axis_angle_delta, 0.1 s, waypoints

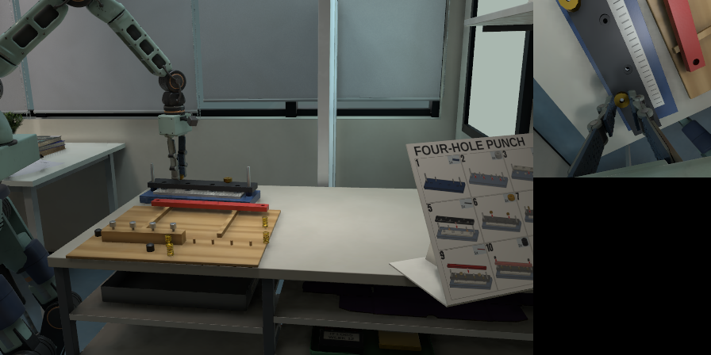R 508 182 84, 0 1 -100, -48 -87 -1, 24. Base. Camera 683 -1317 439, 6 97 -25, 100 -7 -2

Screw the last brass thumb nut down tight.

position: 0.2 -0.2 0.0; rotation: 0.00 -0.01 -1.00 26.6; gripper: 0.0
base: 0.0 0.0 0.0
